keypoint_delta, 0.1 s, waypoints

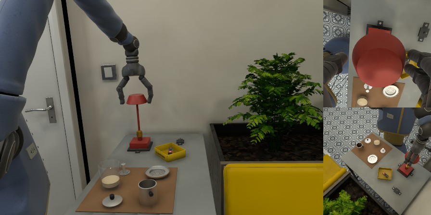R -138 211 1158, 0 100 1, 100 0 -1, 110, tips 0 -67 177, 15 66 178, -15 65 178. Base. Camera 1279, -1 22 98, 100 6 0

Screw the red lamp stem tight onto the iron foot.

R502500500517500469482501530t500512500i500491500m500492500 B500500500
